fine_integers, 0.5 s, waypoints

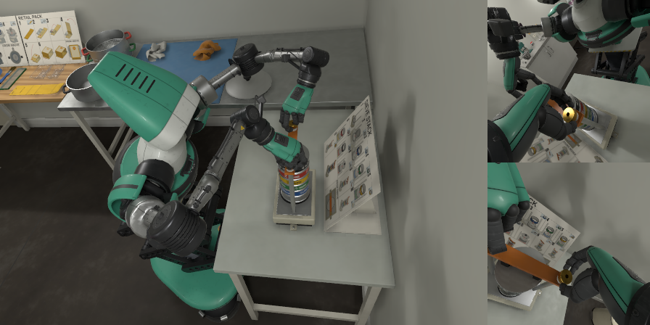R 494 -29 326, -1 0 -100, 100 -7 -1, 25, tips 15 26 124, 24 67 125, 6 65 124, -9 41 57, -22 41 52. L 488 146 322, -1 -1 -100, 54 84 -1, 26, tips 12 -27 124, 24 -67 125, 5 -68 125, -10 -41 58, -22 -41 52. Base. Camera 593 -655 1113, -23 60 -76, 97 17 -16
49411,-2856,32562,-22912,-21410,32,2476,1509,2639,12389,2360,6722,12494,593,6506,12410,-941,4112,5729,-2179,4109,5161,48817,14550,32236,-8806,-30129,225,2558,1224,-2675,12406,2375,-6696,12466,519,-6770,12530,-988,-4094,5770,-2204,-4090,5199,0,0,0

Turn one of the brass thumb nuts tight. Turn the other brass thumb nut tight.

49418,-2744,32591,-8762,-30068,62,3720,1502,2078,12404,2373,7336,12504,591,7310,12479,-966,4054,6117,-2137,3962,5459,48825,14524,32315,7837,-30405,41,3798,1452,-2053,12411,2365,-7262,12512,638,-7472,12531,-989,-4095,6129,-2108,-3949,5607,4,1,0
